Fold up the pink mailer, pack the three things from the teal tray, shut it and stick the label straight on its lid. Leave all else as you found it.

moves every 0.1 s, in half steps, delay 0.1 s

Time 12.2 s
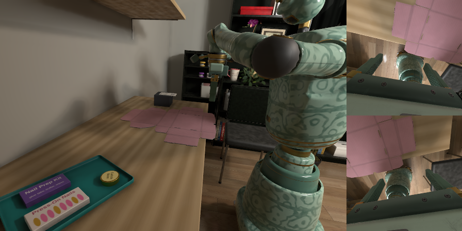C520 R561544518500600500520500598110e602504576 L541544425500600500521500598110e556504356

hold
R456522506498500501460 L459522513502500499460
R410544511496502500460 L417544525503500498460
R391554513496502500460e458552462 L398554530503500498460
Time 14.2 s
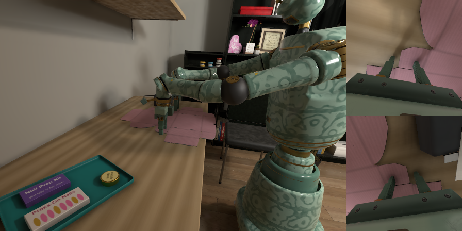C520 R509590523498600493521507597051e581531542 L493590441501600507520493598050e550531394

R493500466 L505502532503502498500
R496500479 L505500520
R497494483 L503494517
R498486482 L503488517
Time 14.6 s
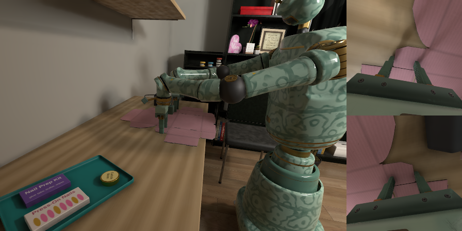C520 R509590520499600495522505598053e580531539 L493590444502600505520494598052e550530398

R498480482 L506480517
R499476479494500501507 L507474519504500500507
R498474478 L506472522
R497472476 L507472524
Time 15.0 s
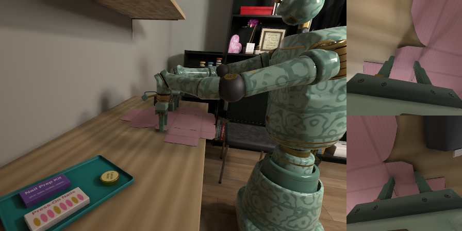C520 R508586519499600495522505597054e579530539 L493586445502600505520495598053e550529398

R497472472 L508474528
R495472468 L508474532509502499500
R494474464492498502500 L509474537511502498500
R492478460488498503500 L511478540512502497500
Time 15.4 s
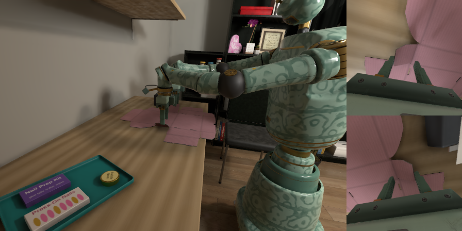C520 R508579516499600495522505597053e578527539 L494579448501600505520494598052e549526398

R492482456483500503500 L511482545517502497500
R490486450480500503500 L512486549520502495500
R489492448477500505500 L512494554524500493500
R488500446473500505500 L512502554526500493500
